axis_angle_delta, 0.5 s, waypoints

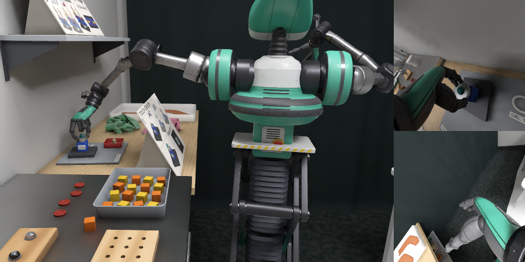R 497 -124 433, 50 72 -48, 60 -69 -41, 96, tips 15 -12 123, 21 106 124, 4 106 125, -13 107 122, -28 104 102. L 32 818 95, -4 -4 -100, 89 -46 -2, 37, tips 15 -20 124, 24 -72 125, 6 -71 125, -10 -43 56, -22 -41 51. Base. Camera -1201 59 507, 94 18 -27, 19 -98 1

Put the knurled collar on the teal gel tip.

right position: 0.0 0.0 0.0; rotation: -0.50 0.79 -0.35 0.1; thumb: 0.0 0.0 0.0
left position: 0.0 -0.1 -0.4; rotation: 0.02 0.00 -1.00 12.7; gripper: 2.2; thumb: 0.1 -1.8 -0.4; index: -0.1 0.7 -0.1; middle: 0.0 0.9 -0.3; ring: 0.0 0.0 0.0; little: 0.0 0.0 0.0
base: 0.0 0.0 0.0
